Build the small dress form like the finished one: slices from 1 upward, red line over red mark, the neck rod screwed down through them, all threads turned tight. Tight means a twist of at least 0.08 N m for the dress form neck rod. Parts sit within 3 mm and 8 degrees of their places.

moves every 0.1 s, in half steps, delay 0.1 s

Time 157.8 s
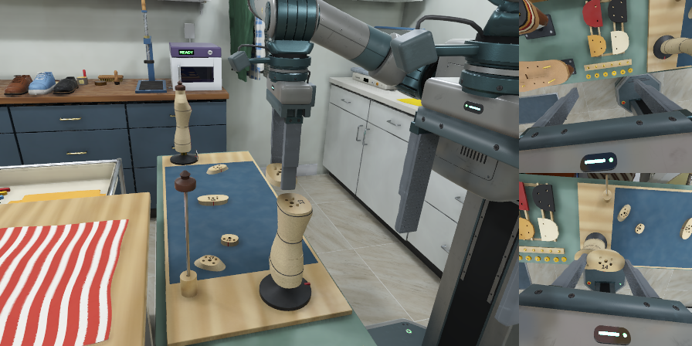C524 R513566395500600501481499598082e508489479 L549556322500600500473500596128e613512273

R520528473
R509516491
hold
hold
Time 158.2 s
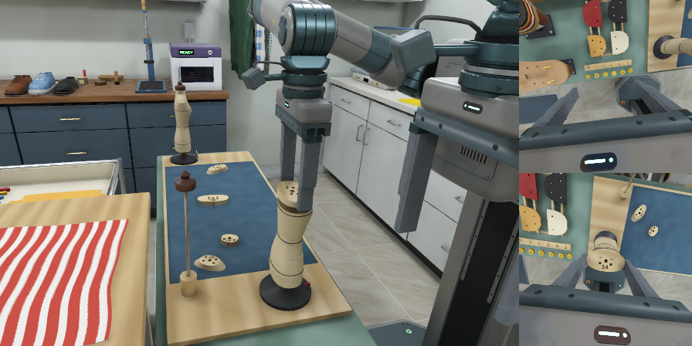C524 R517572388500600500475500597082e508492472 L548556322500600500473500596128e613512273

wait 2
R502498504
hold
R502500504
R502502504
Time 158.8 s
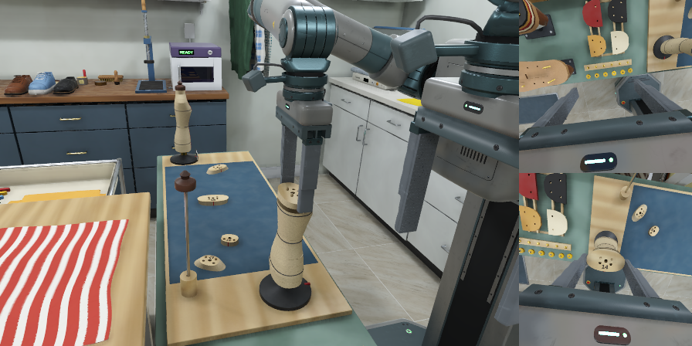C524 R517572388500600500475500597082e508492472 L549556322500600500473500596128e613512273

R502506504
R502508504
R502508502
R502508502
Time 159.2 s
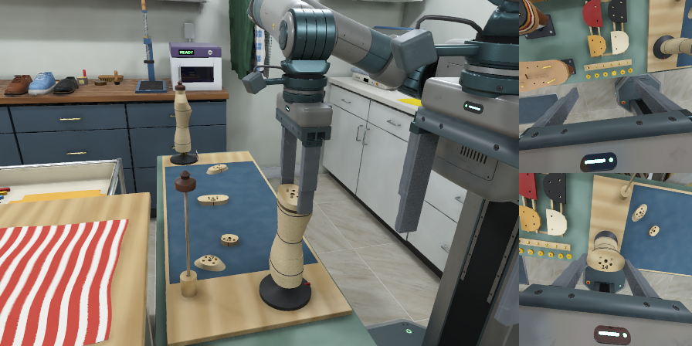C524 R517573388500600500475500597082e508493472 L549556322500600500473500596128e613512273

hold
hold
hold
hold
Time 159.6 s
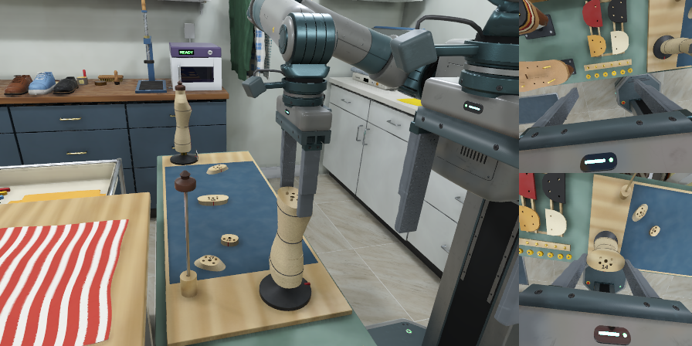C524 R517574388500600500475500597082e508493472 L549556322500600500473500596128e613512273

hold
R502500504
hold
hold
R502500504500502500515
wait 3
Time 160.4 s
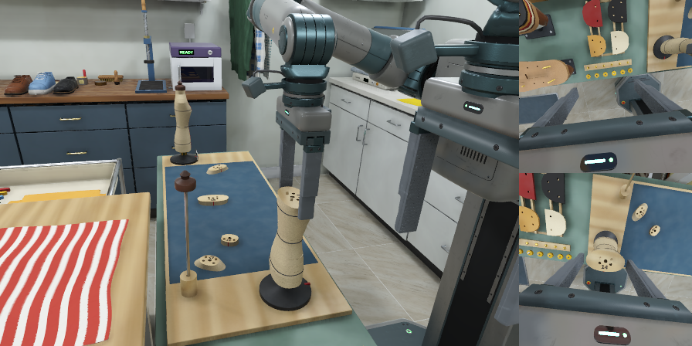C524 R517574388500600500476500597097e508493472 L549556322500600500473500596128e613512273

R498478504500498500500
R493444510500494500500
R478422531500486500500
R461424563500476500500e501474564
R445458598500466500500
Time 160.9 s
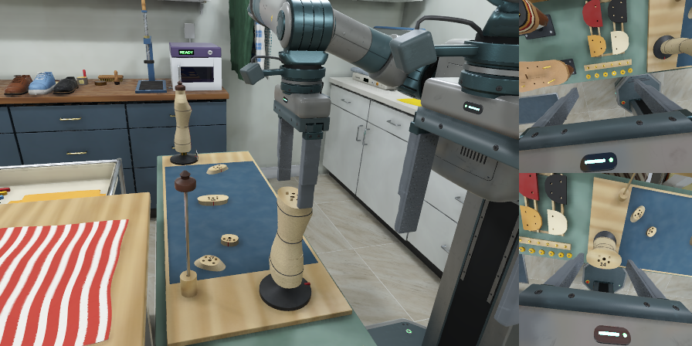C524 R516567389500600500473500596097e508491474 L549556322500600500473500596128e613512273

R435502624500456500500
R432540636500446500500
R434562638500440500500e483560627
R434568636500436500503
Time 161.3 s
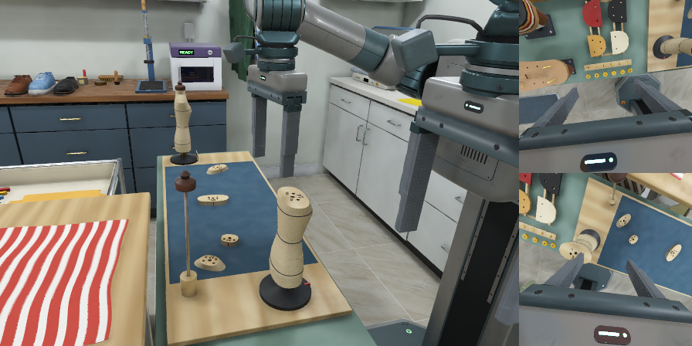C524 R504566410500600499447501585097e505496499 L549556322500600500473500596128e613512273

R436568634502432502500
R434568634502430502500
R432566636502428502500
R432566638500430500504e520560610
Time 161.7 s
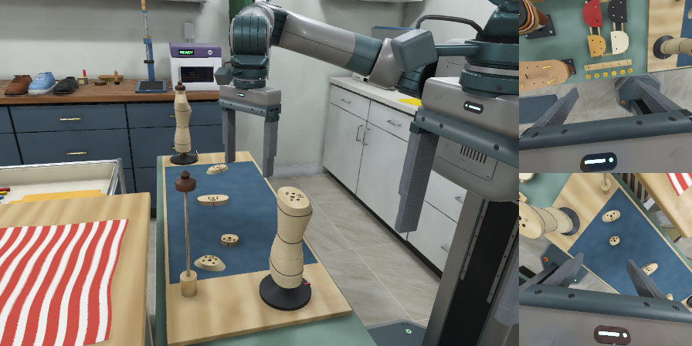C524 R494577430500600500421500561100e505504515 L549556322500600500473500596128e614512273

R430564637500430500500e527556606
R432566636500434500500e529548594
R430568633500436502500
R435582628502442502500
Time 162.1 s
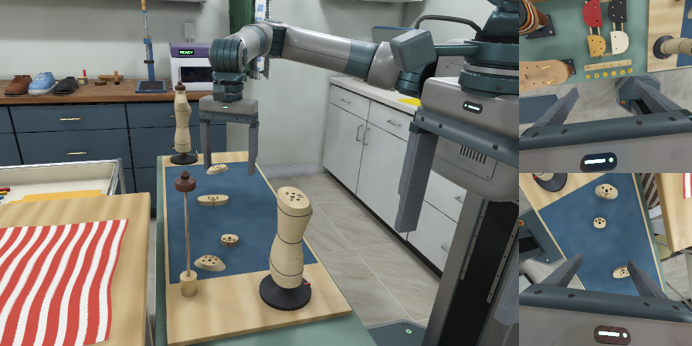C524 R480590456501600499402501520104e511516538 L549556322500600500473500596128e614512273

R441596618502446502500
R455604597502456502500
R469602570500468502500
R485584543500482502500e507538515
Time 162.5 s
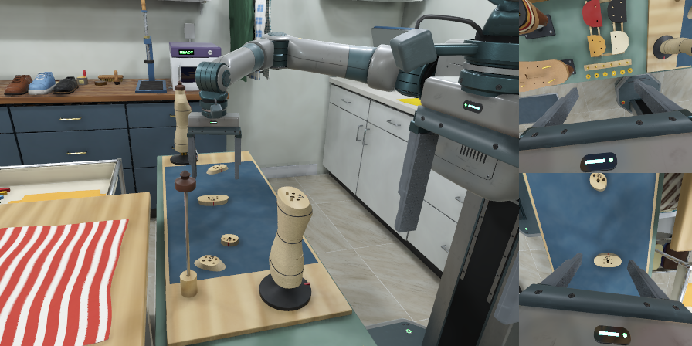C524 R471604473501600500400501492104e514524546 L549556322500600500473500596128e614512273

R494560522
R499534508
R502514502
hold
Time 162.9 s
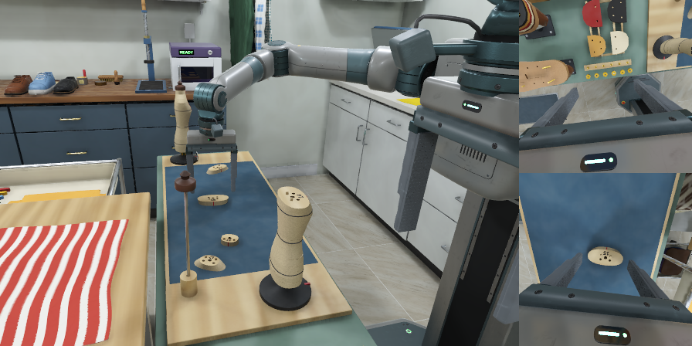C524 R469616479500600500401500484104e516529548 L549556322500600500473500596128e614512273

hold
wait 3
R500496498
hold
hold
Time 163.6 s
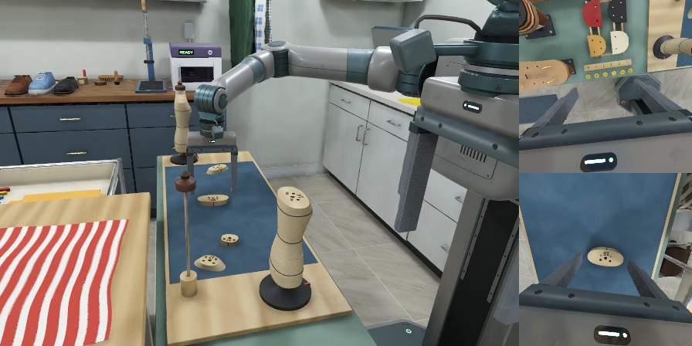C524 R469616479500600500401500485104e516529548 L549556322500600500473500596128e614512273

R502498500
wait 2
R502512500500498500500
R502524500
R504534500
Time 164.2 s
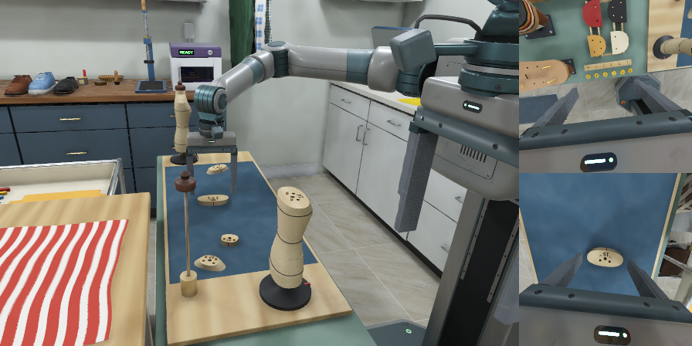C524 R469618479500600500401500484104e515530548 L549556322500600500473500596128e614512273

R502532500
R502526500
R502518500
hold
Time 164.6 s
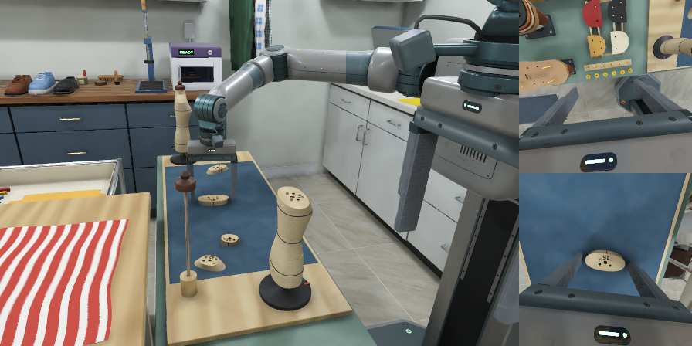C524 R469623479500600500401500484104e515533547 L549556322500600500473500596128e614512273

R502502500
hold
R502500502500500500480
hold
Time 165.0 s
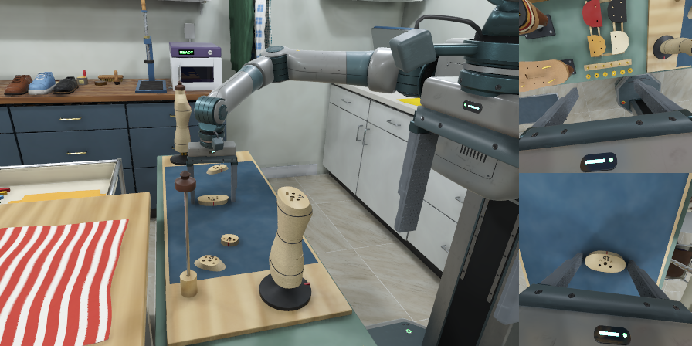C524 R469624479500600500401500484104e515533547 L549556322500600500473500596128e614512273

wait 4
R502498500
R502492498500498500500
R507464490500494500500
R514428479500488500500e495464492 Le496500502
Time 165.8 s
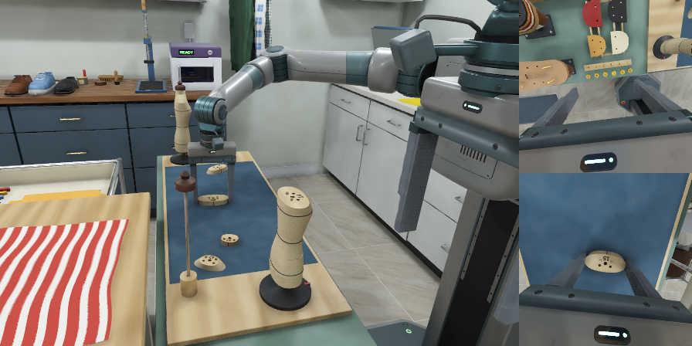C524 R469623478500600500402500483088e515533547 L548556322500600500473500596128e614512273

R527394458500476500500e493448487
R539378437500464500500e484440469
R548378415500450500500
R553388398500440500500
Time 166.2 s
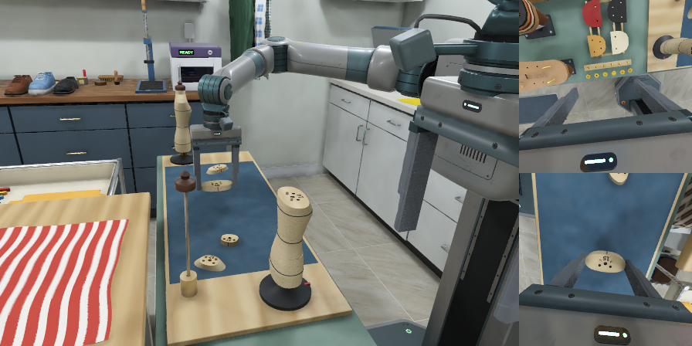C524 R474604469499600500406499465088e513523544 L549556322500600500473500596128e614512273

R558404388500432498500
R563418380500428498500e464456411
R563426376500424498500e465458403
R563428374500422500500e467458395
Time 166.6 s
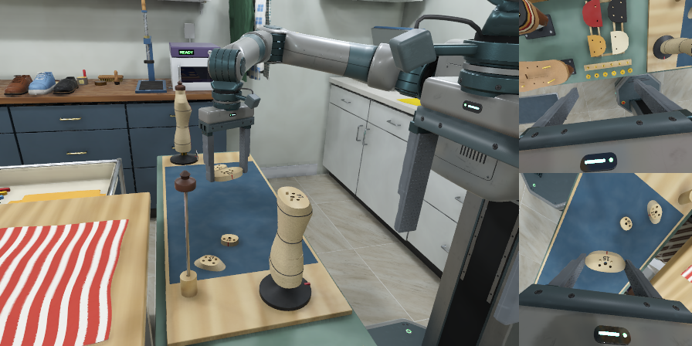C524 R484589449500600500429500430088e508515531 L548556322500600500473500596128e614512273

R563430374500422500500e472462392
R563430376500422500500e476464388
R563430376498424500500e482464384
R563428376498426500500e487466379
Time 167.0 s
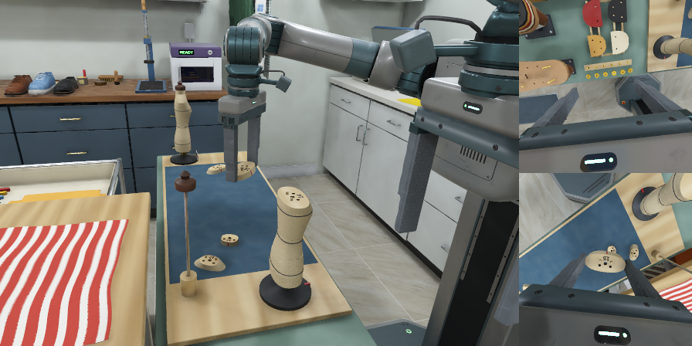C524 R495577427500600501468501405088e503508512 L549556322500600500473500596128e614512273

R563428374498430500500e493466375
R565430372500434500500e499466370
R569444369500440500500e506470364
R571462371500448500500e511478366
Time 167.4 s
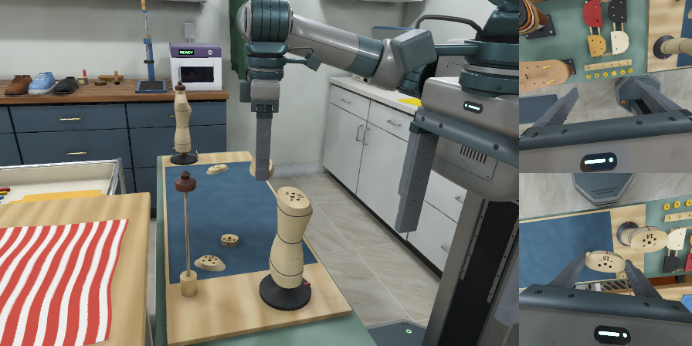C524 R505566405500600501508501400088e503502490 L549556322500600500473500596128e614512273

R566492390498464500500
R554518420498478500500
R535530452
R522526477
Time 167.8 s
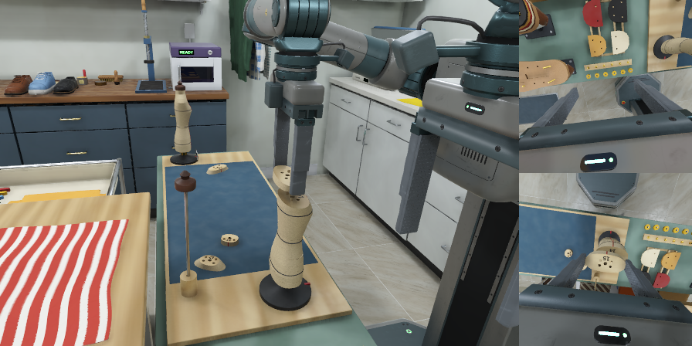C524 R515567389500600501525501403088e505502473 L549556321500600500473500596128e613512273

R509516493
R506506498
hold
hold
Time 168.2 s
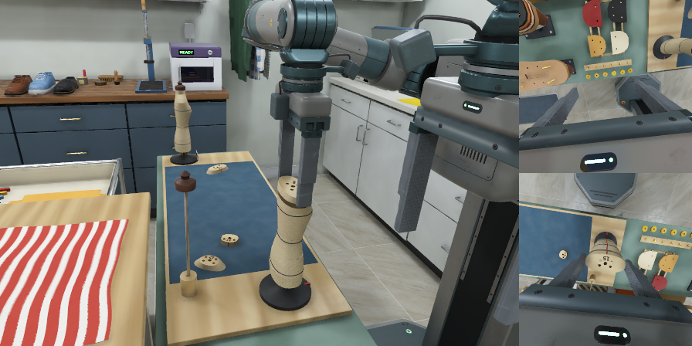C524 R516569387500600500525500403088e505503471 L549556322500600500473500596128e613512273

hold
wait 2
R502498506
hold
hold
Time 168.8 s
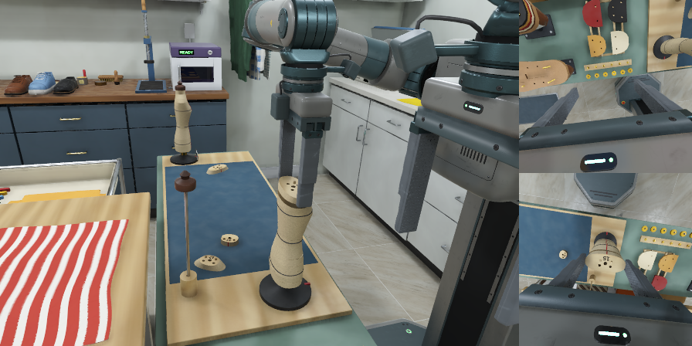C524 R516569388500600500525500403088e504503472 L549556322500600500473500596128e613512273

R500498504
hold
hold
R502500502
R502504502
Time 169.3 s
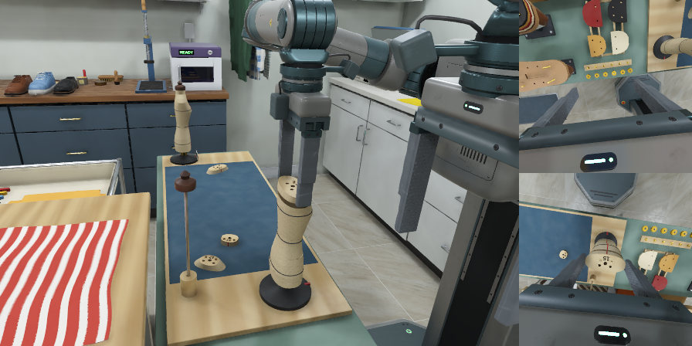C524 R516569388500600500525500403088e504503472 L549556322500600500473500596128e613512273

R504506502
R502508502
R502508502
R502508502
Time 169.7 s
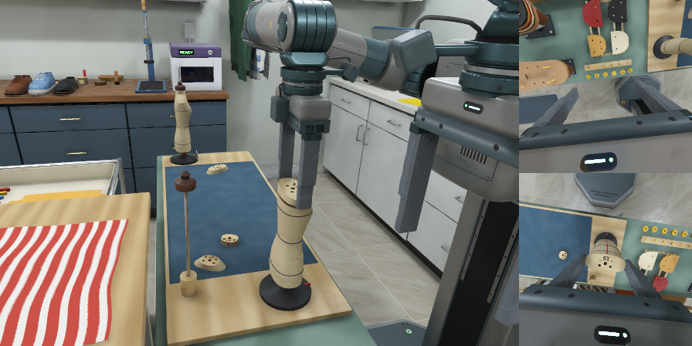C524 R516570388500600500525500403088e504504472 L549556322500600500473500596128e613512273

R502506502
hold
hold
R502500504500502500515
hold
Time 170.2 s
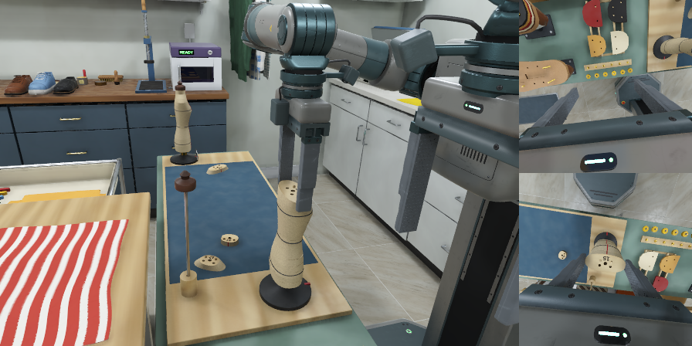C524 R516571388500600500525500403088e504505472 L549556322500600500473500596128e613512273

hold
hold
R502482502
R500452504498504500500
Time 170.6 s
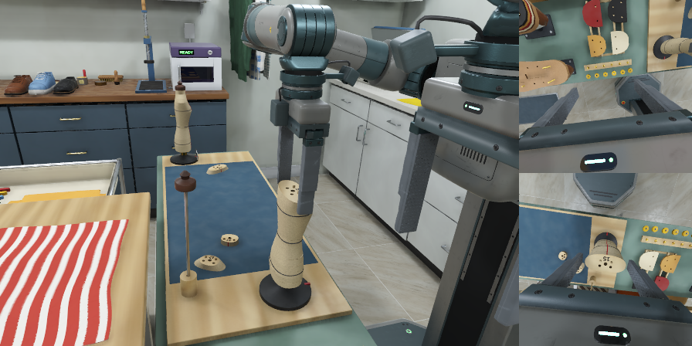C524 R516571388500600500524500403103e504505472 L549556322500600500473500596128e613512273

R494434528498514500500e506462527
R481440571500526500500e501462568
R468464614500538500500e494478610
R458492643500548500500e492496636
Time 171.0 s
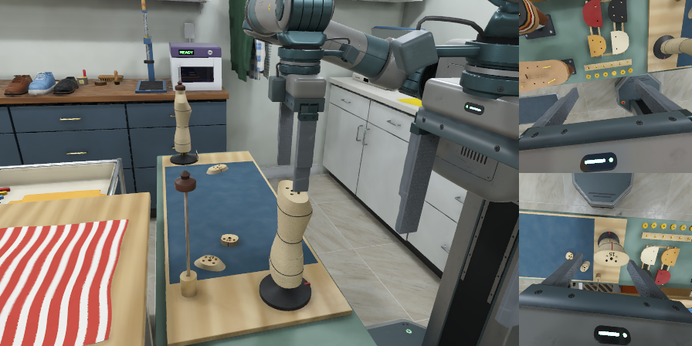C524 R514562396500600500512500401103e504498482 L549556321500600500473500596128e613512273

R455512653500556500500e498506648
R455526655500564498500e505514651
R457532651502568498497
R457536649502574498500
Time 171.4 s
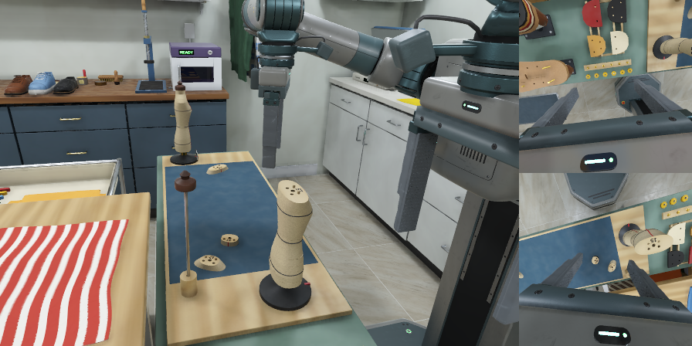C524 R505565422500600499476499403100e505500508 L549556322500600500473500596128e614512273

R455538649502576500491
R455538649500580500500e535528633
R453538649500582500490e543528631
R453538647502584500500e547528622
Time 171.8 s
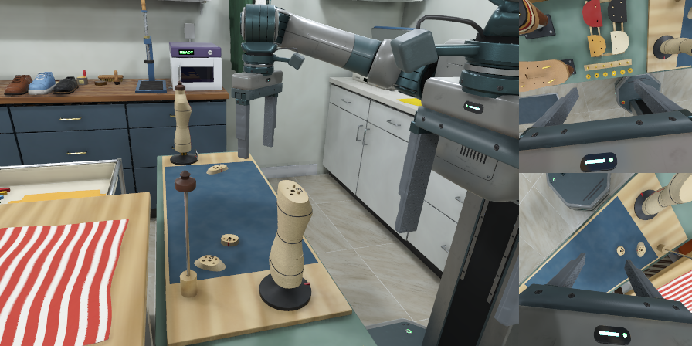C524 R498571444500600499440500420081e509504526 L549556322500600500473500596128e614512273

R454538645502584500489e550532612
R452540643502584500500e553534604
R450538643502584500491e555534598
R450540643502584500500e556538590
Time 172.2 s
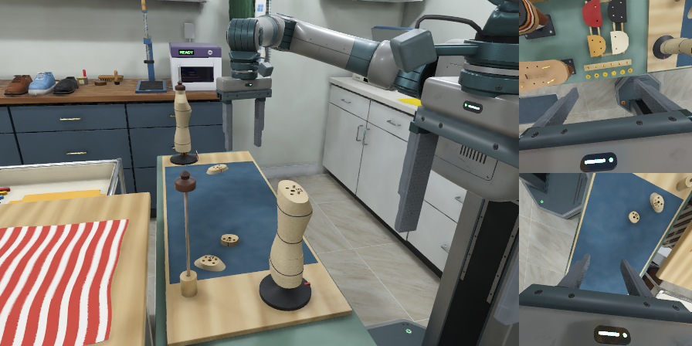C524 R489579472500600499406500465061e520511552 L549556322500600500473500596128e614512273

R448540643502582500495e556536582
R446542643502582500500e555532572
R446544643502578502500e552528562
R446546643502576502500
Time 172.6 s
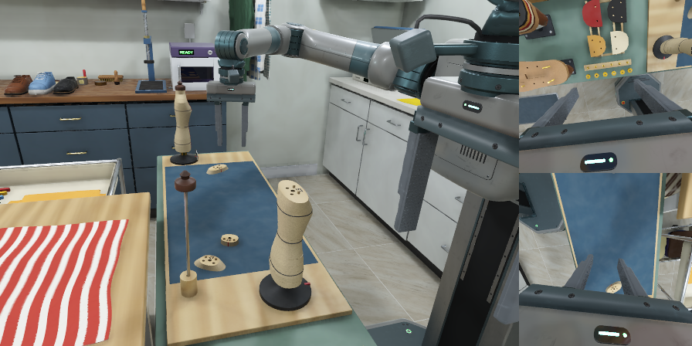C524 R481585493501600500400501507056e528515562 L549556322500600500473500596128e614512273

R448552641502572502500
R450560639500568500500
R454574633500562500500
R459588625500554502500
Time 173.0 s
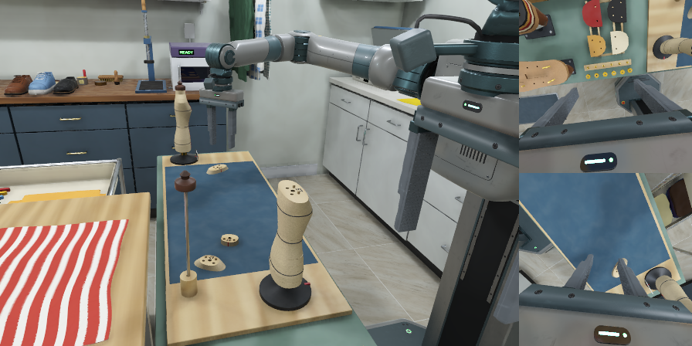C524 R471595517501600499412501548056e536521571 L549556322500600500473500596128e614512273

R468596608502544502500e513528513
R480592581502532502500
R490576551502520502500
R498554526
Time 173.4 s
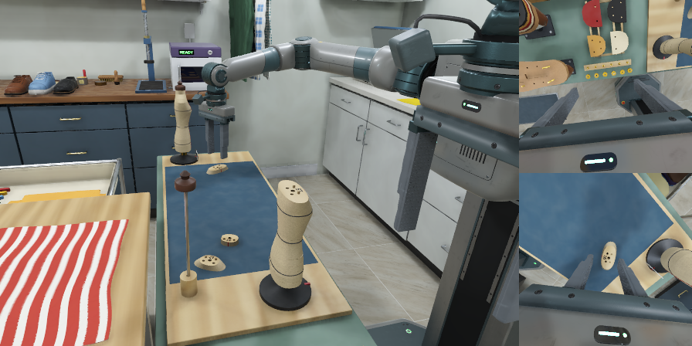C524 R466612536501600499428501570056e540527575 L548556322500600500473500596128e614512273

R501532512
hold
hold
hold
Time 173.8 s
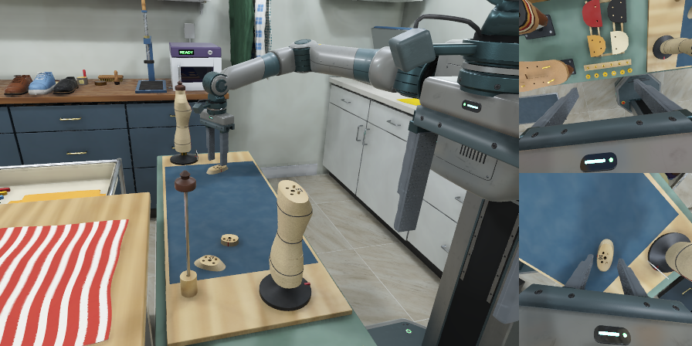C524 R466617537500600500429500571056e540529575 L548556322500600500473500596128e613512273

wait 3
R502496496
R502496494
hold
hold
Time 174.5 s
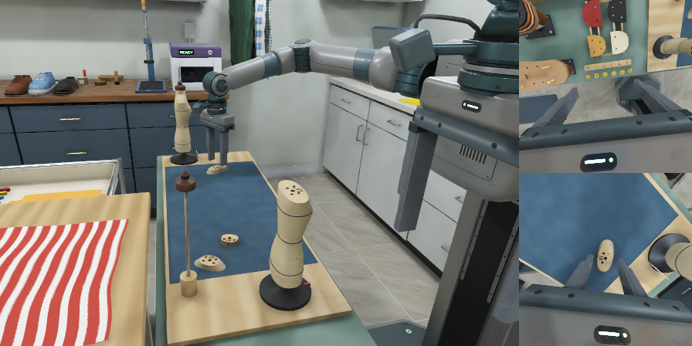C524 R466616537500600500429500571056e540529575 L548556322500600500473500596128e613512273

hold
R502512500
R500524500
R500534500
R500532498
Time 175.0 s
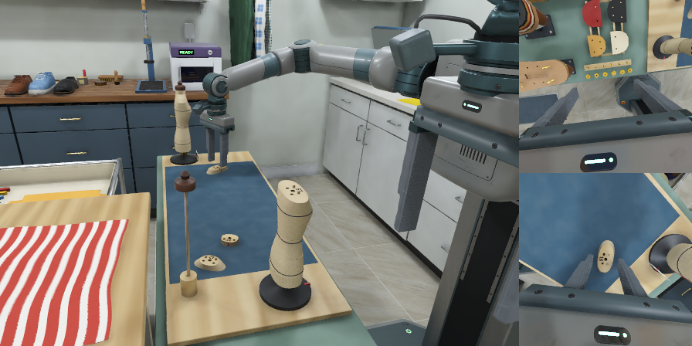C524 R466618537500600500429500571056e539529575 L549556322500600500473500596128e613512273

R502526498
R502516498500500500500
R504508500
R502504500
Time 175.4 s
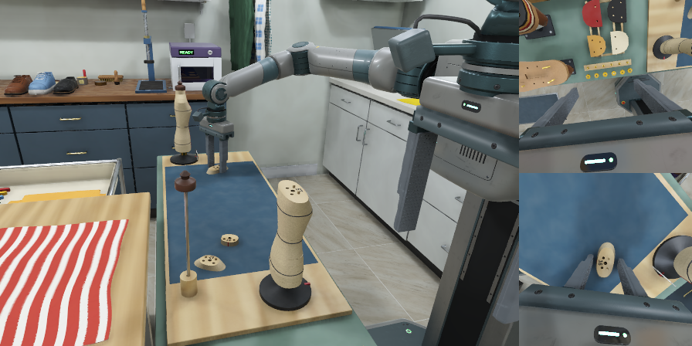C524 R465623537500600500429500571056e538531574 L548556322500600500473500596128e613512273

hold
hold
hold
R502496498500500500480
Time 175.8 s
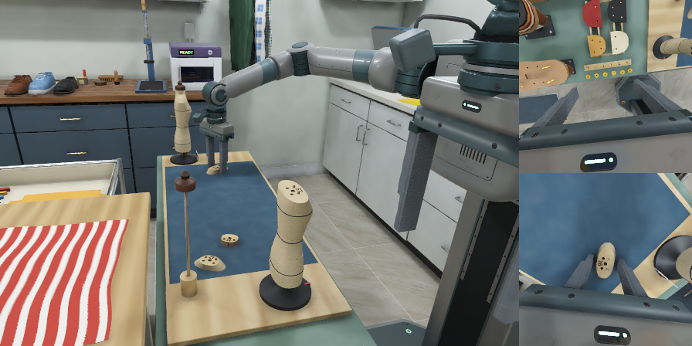C524 R465624537500600500429500571056e538531574 L548556322500600500473500596128e613512273

hold
hold
R502498500
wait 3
R509464483
R519430463500496500500
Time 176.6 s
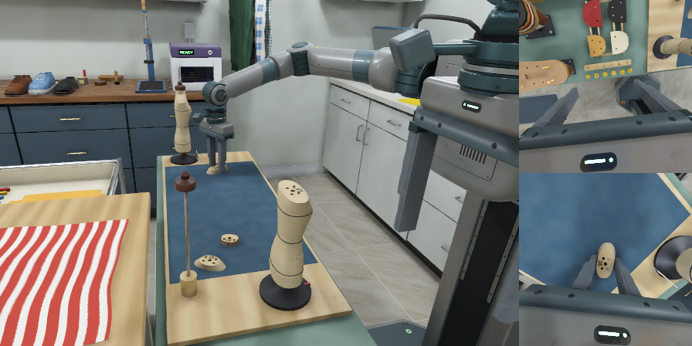C524 R466624537500600500429500571041e538531574 L548556322500600500473500596128e613512273

R529398430500490500500e498468498
R539392407500484498500e489462489
R544396383500480498500e474462476
R547408369500476496500e462464465
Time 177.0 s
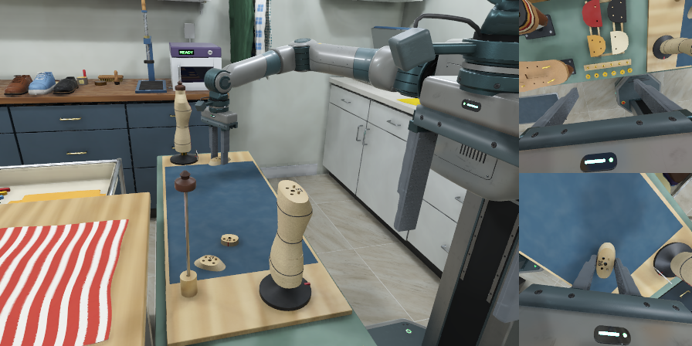C524 R470608525500600500425500566041e538525574 L549555322500600500473500596128e614512273

R550420359500472496500e453464455
R550430355498470496500e446464444
R551438353498468496500e441462434
R551444349498466496500
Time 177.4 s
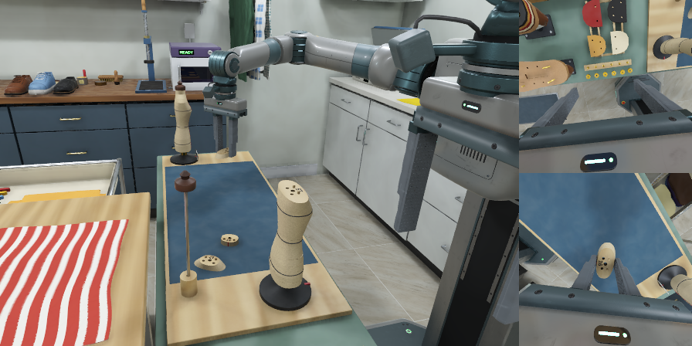C524 R477596504501600501417500555041e532520568 L548556322500600500473500596128e613512273

R551446349498464496500
R551448349500462498500
R549446349498462498500e433460393
R551446349500462498500e436456383
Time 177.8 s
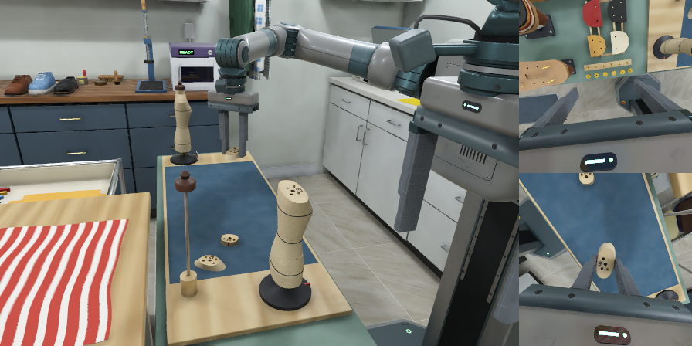C524 R485587479503600501407502537041e521514554 L548556322500600500473500596128e613512273

R551446349500462496500e441456377
R553448351500464496500e447460370
R551448351498464498500e453464364
R551448351498466498500e462464361
